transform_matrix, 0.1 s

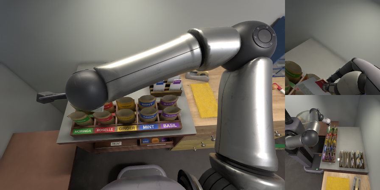R 353 129 242, 0 27 -96, 100 -9 -3, 0, tips 12 34 105, 14 45 106, 5 38 54, -8 35 49. Base. Head -4 57. Camera 121 -6 594, 54 -4 -84, -7 -100 0
matrix: 0.092 0.996 -0.002 0.353 0.958 -0.088 0.274 0.129 0.272 -0.027 -0.962 0.242; gripper: 0.000; thumb: 0.012 0.034 0.105; index: 0.014 0.045 0.106; middle: 0.005 0.038 0.054; ring: -0.008 0.035 0.049
base: 0.000 0.000 0.000
head: -0.071 0.994

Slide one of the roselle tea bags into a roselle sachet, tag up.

matrix: 0.084 0.996 -0.005 0.352 0.961 -0.079 0.266 0.129 0.264 -0.027 -0.964 0.241; thumb: 0.014 0.044 0.102; index: 0.016 0.034 0.103
